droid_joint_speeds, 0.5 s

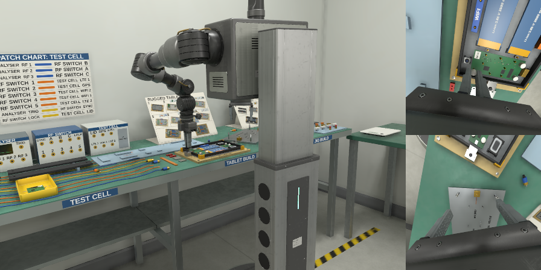R joints 98 34 -119 107 -65 -1 -152, 493 -258 142, 0 0 -100, 72 69 0, 100. L joints 83 11 -115 96 -64 -9 -92, 465 96 52, 0 0 -100, -100 -6 0, 11. Torso joints 812. Base. Camera -914 798 434, 85 -49 -21, -50 -86 -4

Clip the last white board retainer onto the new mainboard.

[0.00, 0.00, 0.00, 0.00, 0.00, 0.00, 0.00, 0.09, 0.00, -0.01, 0.00, -0.02, 0.00, 0.00, -0.01, 1.00, 0.000, 0.000, 0.000, 0.000]
